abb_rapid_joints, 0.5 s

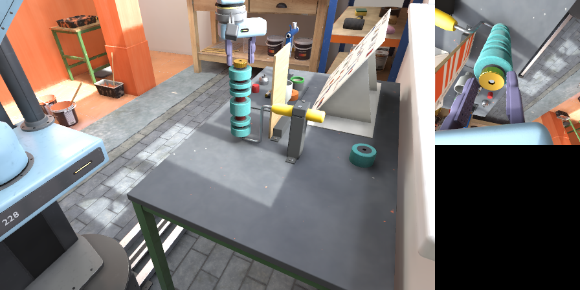R joints -34 40 23 77 -38 78 -94, 464 431 239, 0 0 -100, -76 -64 0, 42. Torso joints 467. Camera 759 -153 452, -42 70 -58, 87 48 -5
MoveAbsJ [-33.7,39.9,22.9,77.0,-37.9,78.3,-94.1], vmax, fine, tool0;
g_MoveTo 42.0;
Set_torso [467.3];

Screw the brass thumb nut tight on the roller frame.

MoveAbsJ [-28.1,42.3,31.7,75.4,-45.7,81.1,-137.9], vmax, fine, tool0;
g_MoveTo 42.6;
